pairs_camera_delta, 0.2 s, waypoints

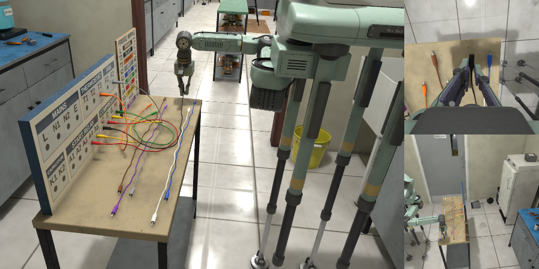R -83 -207 1519, -2 80 61, 98 13 -13, 10. Base. Camera 1410, 4 -87 -49

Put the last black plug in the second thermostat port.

position x=-8 y=-34 z=-42 rotation rx=+0.2 ry=-5.3 rz=-3.0 grip=-10 | base forward=+0 left=+0 turn_left=+0.0
